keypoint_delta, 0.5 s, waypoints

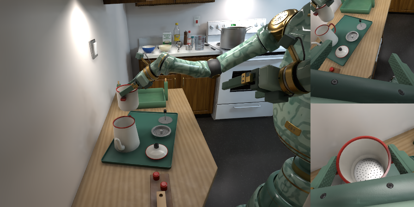R -141 304 755, -82 54 17, 20 0 98, 95. L 237 210 472, -37 50 78, 91 36 21, 110. Base. Camera 1350, -2 45 89, 100 5 0

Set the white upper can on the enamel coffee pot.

R486510418502499510498499490 L500500500500500500500500500 B500500500
